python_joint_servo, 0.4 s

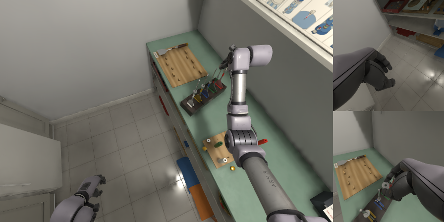R joints 45 12 78 6 -83 45, 703 -361 342, 24 36 -90, 77 -64 -6, 7, tips 15 29 124, 21 59 125, 5 44 63, -12 43 56, -28 40 51. L joints -50 28 132 10 -55 20, 195 337 73, -21 0 -98, -98 4 21, 26, tips 15 -26 124, 22 -68 126, 5 -68 126, -11 -40 66, -27 -38 59. Torso joints 619. Base. Camera 222 -7 851, 44 -5 -90, -11 -99 0
right.servo_j([0.791, 0.208, 1.370, 0.112, -1.448, 0.793])
right.gripper.move(0.007)
right.move_thumb(0.015, 0.029, 0.124)
right.move_index(0.021, 0.059, 0.125)
right.move_middle(0.005, 0.044, 0.063)
right.move_ring(-0.012, 0.043, 0.056)
right.move_little(-0.028, 0.040, 0.051)
left.servo_j([-0.871, 0.495, 2.305, 0.182, -0.966, 0.349])
left.gripper.move(0.026)
left.move_thumb(0.015, -0.026, 0.124)
left.move_index(0.022, -0.068, 0.126)
left.move_middle(0.005, -0.068, 0.126)
left.move_ring(-0.011, -0.040, 0.066)
left.move_little(-0.027, -0.038, 0.059)
torso.move(0.619)
base.move(0.000, 0.000, 0.000)

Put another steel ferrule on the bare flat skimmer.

right.servo_j([0.793, 0.182, 1.367, 0.086, -1.447, 0.798])
right.gripper.move(0.000)
right.move_thumb(0.018, 0.041, 0.121)
right.move_index(0.020, 0.049, 0.121)
right.move_middle(0.005, 0.045, 0.063)
right.move_little(-0.028, 0.041, 0.050)
left.gripper.move(0.027)
left.move_index(0.023, -0.068, 0.126)
left.move_ring(-0.012, -0.040, 0.065)
